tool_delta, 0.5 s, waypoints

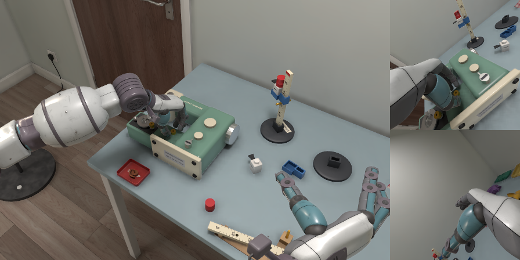R 210 482 338, 12 15 98, 99 -13 -10, 119, tips 21 -14 152, 30 130 154, 6 130 155. L -94 834 801, 1 100 1, -70 2 -71, 26, tips 22 -35 153, 33 -81 154, 9 -81 155. Base. Camera 931, -2 72 69, 100 2 0

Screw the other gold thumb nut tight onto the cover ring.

R500500500 L500499505500500500494t500496500i500503500m500506499 B500500500
